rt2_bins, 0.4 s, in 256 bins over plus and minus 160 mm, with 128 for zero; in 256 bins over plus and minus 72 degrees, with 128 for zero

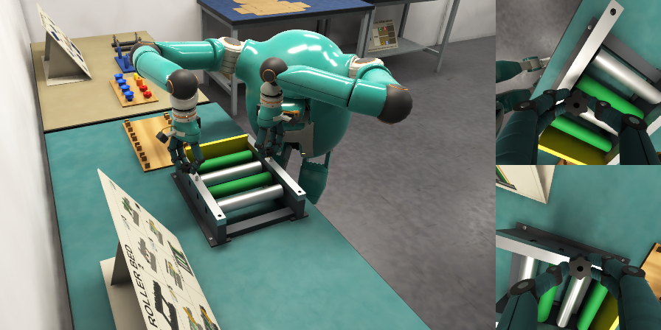R 562 -148 137, 1 -1 -100, -36 -93 0, 25, tips 0 -20 145, 12 22 146, -12 21 146. L 412 28 143, 1 -1 -100, 97 -23 1, 25, tips 0 21 144, 12 -20 146, -12 -22 146. Base. Camera 1360 319 765, -78 -29 -56, -36 93 2

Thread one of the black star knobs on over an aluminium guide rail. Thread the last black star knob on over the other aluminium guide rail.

0 128 128 128 128 129 201 235 128 128 128 128 128 128 128 128 128 117 124 122 128 129 172 235 128 134 133 128 123 131 128 123 131 128 128 128
